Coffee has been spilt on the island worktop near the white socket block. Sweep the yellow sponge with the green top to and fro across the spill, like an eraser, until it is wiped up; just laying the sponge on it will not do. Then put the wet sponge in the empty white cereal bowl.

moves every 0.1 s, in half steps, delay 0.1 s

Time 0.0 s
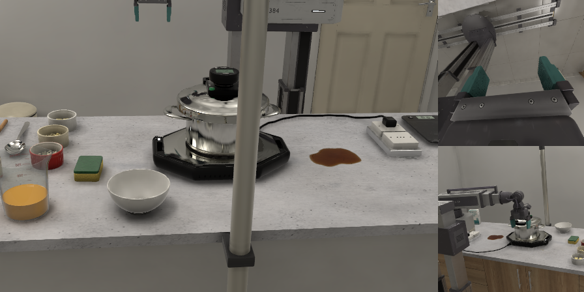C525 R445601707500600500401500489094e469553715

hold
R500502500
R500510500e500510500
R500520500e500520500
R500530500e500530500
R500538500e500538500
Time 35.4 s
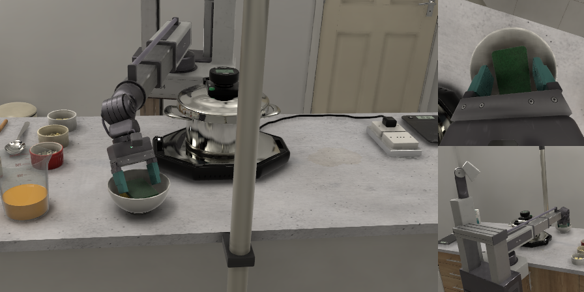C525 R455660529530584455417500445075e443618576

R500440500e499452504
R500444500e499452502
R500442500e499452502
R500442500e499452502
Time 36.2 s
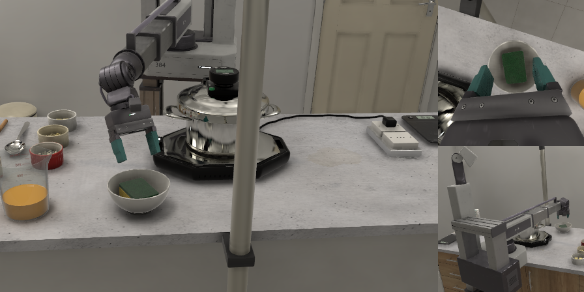C525 R455640529530584454417500445075e443599576

hold
hold
hold
hold
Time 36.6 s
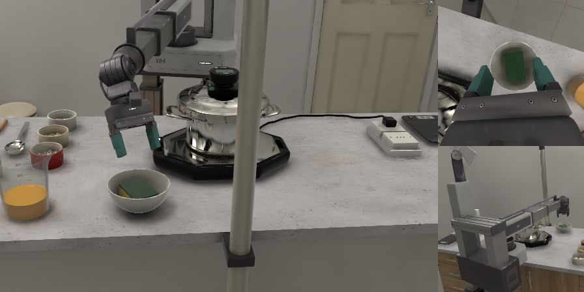C525 R455639529530584455417500445075e443598576

hold
hold
hold
hold
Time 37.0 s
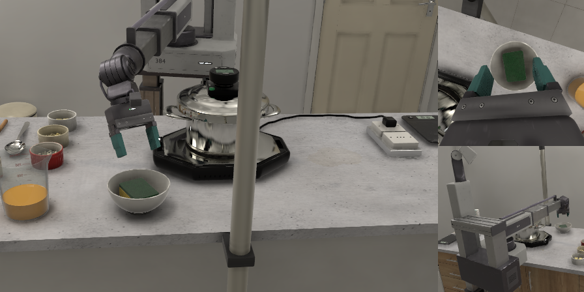C525 R455639529530584455417500445075e443598576

hold
hold
hold
hold
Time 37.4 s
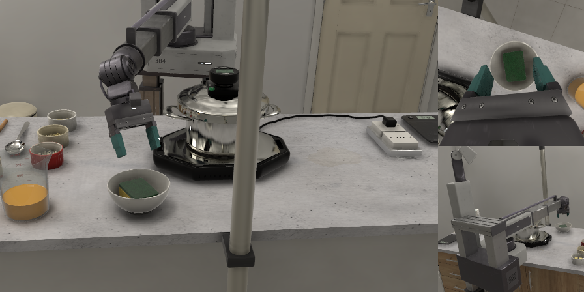C525 R455639529530584455417500445075e443598576

hold
hold
hold
hold
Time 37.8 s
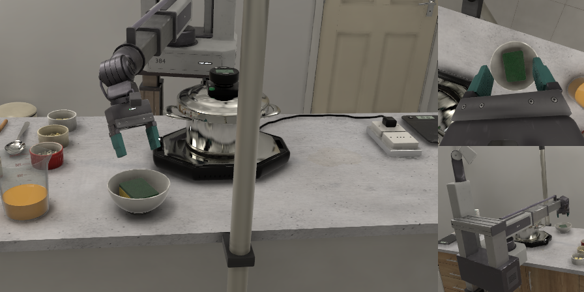C525 R455639529530584455417500445075e443598576

hold
hold
hold
hold
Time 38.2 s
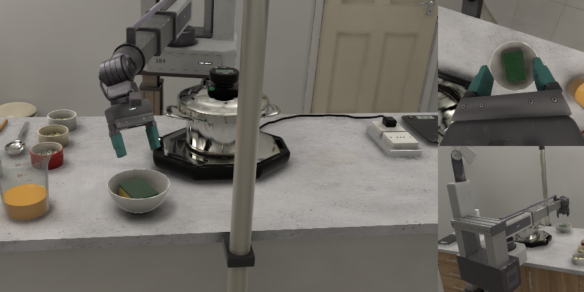C525 R455639529530584455417500445075e443598576

done
